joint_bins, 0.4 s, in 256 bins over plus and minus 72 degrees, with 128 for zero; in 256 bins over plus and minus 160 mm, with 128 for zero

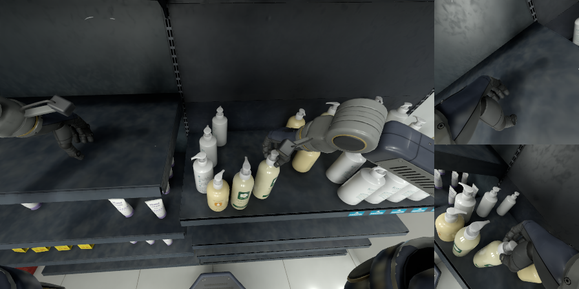R joints 69 90 -69 127 80 -78 39, 403 -184 217, -1 1 -100, 94 34 -1, 24, tips 13 29 123, 19 68 125, 4 68 125, -13 62 122, -27 64 110. L joints 80 88 -57 114 77 -93 39, 429 339 275, 0 0 -100, -98 -17 0, 48, tips 15 -15 124, 21 -78 125, 4 -78 125, -13 -78 121, -27 -81 109. Torso joints 833. Base. Camera 114 -5 594, 69 -4 -72, -5 -100 0

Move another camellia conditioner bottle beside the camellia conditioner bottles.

94 143 119 118 113 109 187 23 128 128 128 128 128 128 128 128 128 128 128 128 128 128 128 128 128 128 129 128 128 128 127 128 128 128 128 128 128 128 128 128 128 128 128 128 128 128 128 128 128 128
